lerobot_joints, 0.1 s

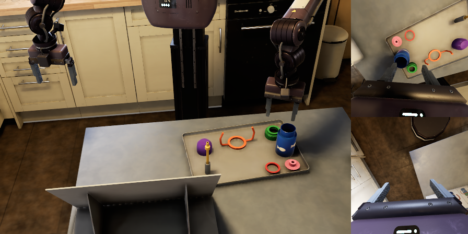R joints -43 137 38 91 -73 32 128, 520 -330 282, 0 0 -100, 0 100 0, 110. L joints 122 62 -134 97 -73 13 111, 475 386 171, 0 -1 -100, -18 -98 1, 68. Torso joints 779. Base. Camera 1483 274 974, -75 -17 -63, -18 98 -5
{"right_j1.pos": -43.4, "right_j2.pos": 137.2, "right_j3.pos": 38.4, "right_j4.pos": 91.1, "right_j5.pos": -73.2, "right_j6.pos": 31.9, "right_j7.pos": 127.9, "right_grip.pos": 100, "left_j1.pos": 121.9, "left_j2.pos": 61.5, "left_j3.pos": -133.9, "left_j4.pos": 96.6, "left_j5.pos": -73.1, "left_j6.pos": 13.0, "left_j7.pos": 111.2, "left_grip.pos": 62, "t1.pos": 779.3, "forward.pos": 0.0, "left.pos": 0.0, "turn_left.pos": 0.0}

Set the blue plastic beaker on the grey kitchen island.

{"right_j1.pos": -43.5, "right_j2.pos": 137.2, "right_j3.pos": 38.4, "right_j4.pos": 91.1, "right_j5.pos": -73.2, "right_j6.pos": 31.9, "right_j7.pos": 127.9, "right_grip.pos": 100, "left_j1.pos": 118.7, "left_j2.pos": 64.2, "left_j3.pos": -133.1, "left_j4.pos": 94.4, "left_j5.pos": -72.2, "left_j6.pos": 10.4, "left_j7.pos": 106.2, "left_grip.pos": 62, "t1.pos": 779.3, "forward.pos": -0.1, "left.pos": 0.0, "turn_left.pos": 0.0}
